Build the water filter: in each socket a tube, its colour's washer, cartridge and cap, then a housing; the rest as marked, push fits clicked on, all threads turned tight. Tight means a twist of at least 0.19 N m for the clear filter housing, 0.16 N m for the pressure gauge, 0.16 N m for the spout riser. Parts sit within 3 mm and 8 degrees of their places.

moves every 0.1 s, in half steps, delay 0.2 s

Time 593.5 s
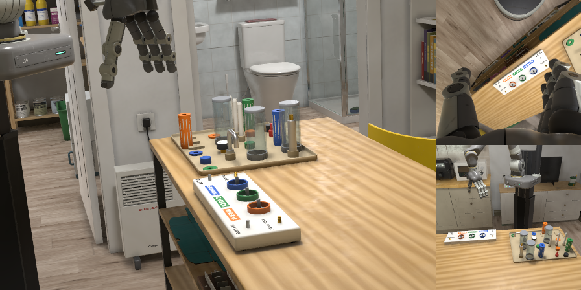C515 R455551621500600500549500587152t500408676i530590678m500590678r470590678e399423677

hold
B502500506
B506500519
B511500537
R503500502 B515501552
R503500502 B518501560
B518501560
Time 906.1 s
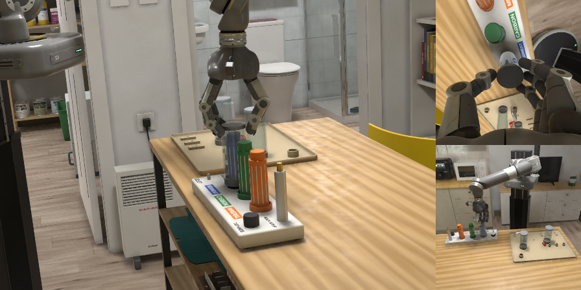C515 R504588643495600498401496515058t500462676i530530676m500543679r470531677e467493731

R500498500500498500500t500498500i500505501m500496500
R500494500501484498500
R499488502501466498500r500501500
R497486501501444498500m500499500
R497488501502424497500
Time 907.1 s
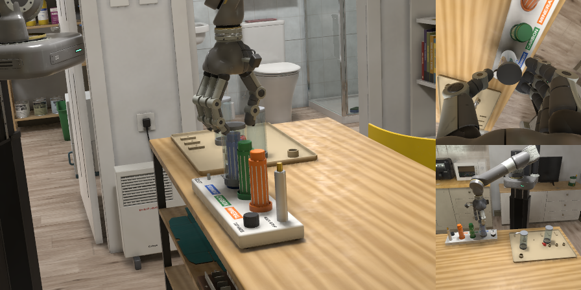C515 R504585644499600499428499431063t500456676i530542678m500542678r470542678e463474724

R498498499500394500500
R498498499500396500500e484456463
R500498500500396500500
R499498502500394500500
R498498499500394500500
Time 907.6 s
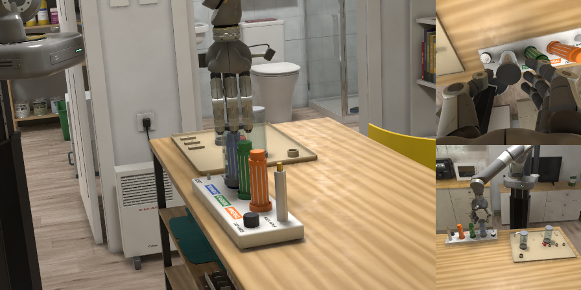C515 R504585644501600499521498402063t500456676i530542678m500542678r470542678e459461714

R498498499500394500500e484466456
R498498499500394500500
R500500500500396500500
R499498497500396500500
R499498497500394500500
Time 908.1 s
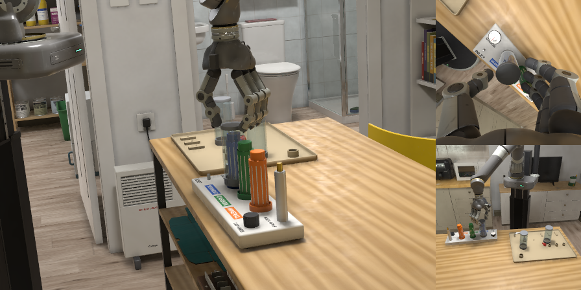C515 R504585644502600500595498468063t500456676i530542678m500542678r470542678e453451700

R500498500500394500500e486484460
R500498500500396500500
R502498501500396500500
R501498498500394500500
R501500498500396500500
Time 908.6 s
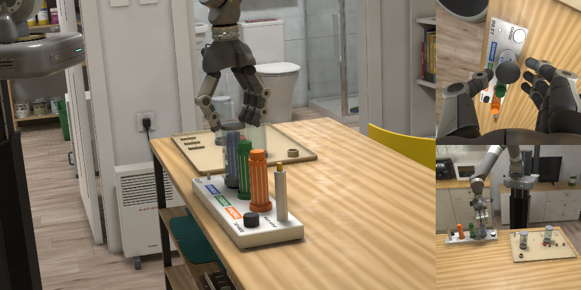C515 R504584644501600501577498563063t500456676i530542678m500542678r470542678e449446687

R501504498500404500500e490498467
R500510500500416500500t500504500i500496500m500495500r500496500
R500514500500436500500t500512500i500488500m500488500r500488500
R500512500500456500500t500512500i500488500m500488500r500488500
R500508500500478500500t500512500i500488500m500492500r500488500
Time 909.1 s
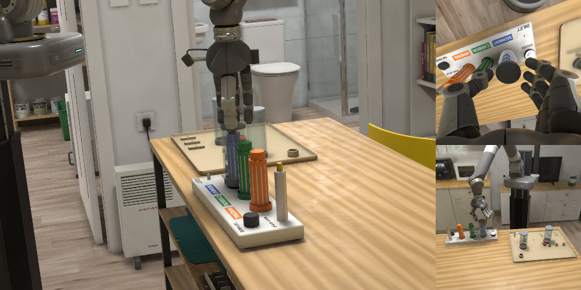C515 R504586644500600502498498600059t500458676i530540678m500540678r470540678e446445678

R499504502500498500500t500502499i500500499m500496499r500501500
R499506502500518500500t500507497i500500499m500493498r500501499
R499506502500536500500t500513496i500499499m500490498r500499499
R497504501500558500500t500515496i500496499m500489498r500496499
R497504501502578501500i500496499m500488498r500495499e514506530
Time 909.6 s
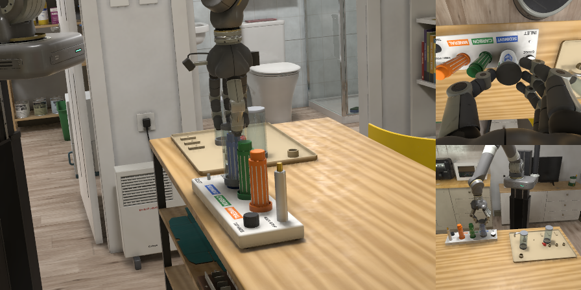C515 R504587643500600501492499600051t500463676i530530677m500537678r470531678e446445678

R498504503502596501500t500515496i500497499m500487497
R498504503500606500500m500486497
R498504506500608500500t500514497
R498504506500608500500i500498500e519516551
R501504506500610500500
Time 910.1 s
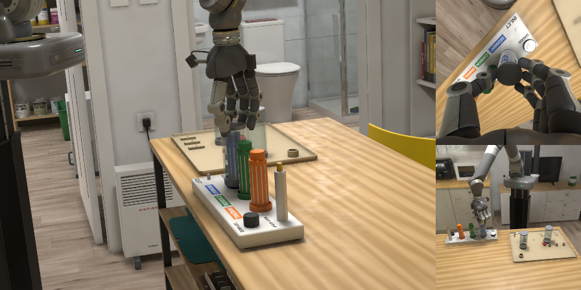C515 R503587643501600501567498574050t500465675i530527677m500538678r470526677e450447687

R503504507500610500500
R503504507500610500500
R503504507500610500500e520528556
R504504505500610500500
R506504506500608500500
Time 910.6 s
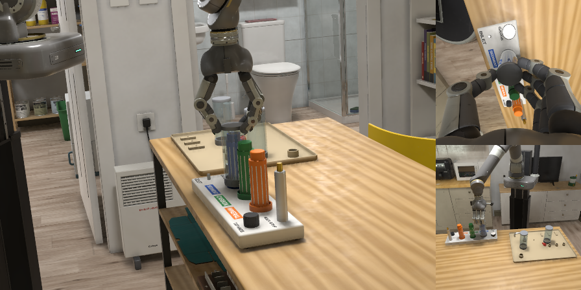C515 R503587643502600500598498481050t500465675i530526677m500538678r470526677e455452701

R507504504501608498500e521538555
R507504504501610498500e521544555
R508504503500610500500e519546551
R506504502500608500500e517548547
R507504500500608500500
